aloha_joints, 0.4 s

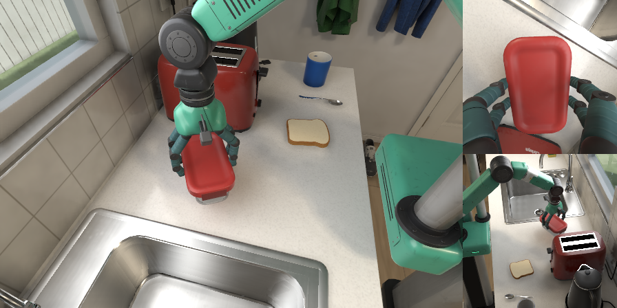R joints -94 42 84 4 54 -27, 6 547 93, -5 -2 -100, -48 88 1, 91, tips 18 -55 147, 18 52 147, -18 52 147, -18 -55 146. Torso joints 852. Camera -337 397 502, 66 18 -73, 25 -97 -1
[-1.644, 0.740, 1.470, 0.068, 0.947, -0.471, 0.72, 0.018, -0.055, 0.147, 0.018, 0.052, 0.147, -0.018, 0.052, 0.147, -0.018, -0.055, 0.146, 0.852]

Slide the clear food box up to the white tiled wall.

[-1.608, 0.830, 1.271, 0.075, 1.044, -0.304, 0.61, 0.018, -0.033, 0.147, 0.018, 0.017, 0.143, -0.018, 0.017, 0.143, -0.018, -0.017, 0.143, 0.852]
